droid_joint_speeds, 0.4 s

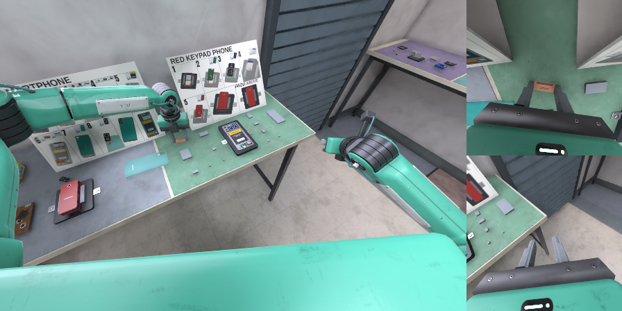R joints 0 57 -3 138 -155 81 49, 510 -387 939, 75 -14 -65, -18 -98 1, 34. L joints 94 33 -111 85 -85 72 57, 652 189 854, -1 0 -100, 11 -99 0, 43. Torso joints 604. Base. Camera 127 -7 1387, 61 -4 -79, -7 -100 0

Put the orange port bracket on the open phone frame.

[-0.02, 0.00, 0.01, 0.01, 0.00, 0.00, 0.00, 0.69, 0.07, 0.00, -0.04, 0.03, 0.05, -0.01, 0.01, 0.63, 0.000, 0.000, 0.000, 0.000]
